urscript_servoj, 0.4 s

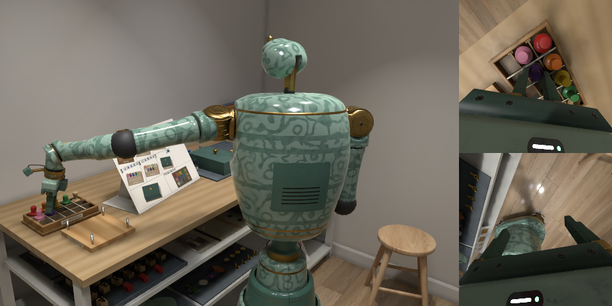R joints 1 -1 -4 101 38 -118 43, 351 -215 691, 0 0 -100, 0 -100 0, 110. L joints 113 114 -117 56 107 -78 -123, 95 830 901, 0 20 -98, 100 0 0, 27. Torso joints 335. Base. Camera -1296 355 1573, 94 -11 -32, -11 -99 2
servoj([0.0242, -0.0188, -0.0655, 1.7633, 0.6655, -2.0545, 0.7526]) # right
rq_move(0) # right
servoj([1.9646, 1.9899, -2.0403, 0.9702, 1.8727, -1.3692, -2.1466]) # left
rq_move(192) # left
set_torso([0.335])
set_base([0.000, 0.000, 0.0000])

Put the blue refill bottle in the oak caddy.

servoj([1.9017, 2.0032, -1.9258, 1.0153, 1.8772, -1.4444, -2.1009]) # left
set_base([0.000, 0.000, 0.0002])
